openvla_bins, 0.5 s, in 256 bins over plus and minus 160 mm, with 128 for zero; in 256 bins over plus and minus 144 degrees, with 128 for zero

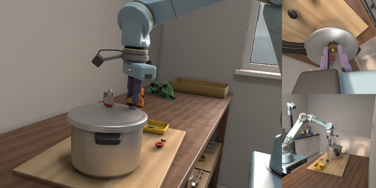R -25 3 655, -9 97 21, 45 23 -86, 20. Camera 335, 8 -97 -21

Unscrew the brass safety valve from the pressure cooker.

123 129 122 133 77 117 2
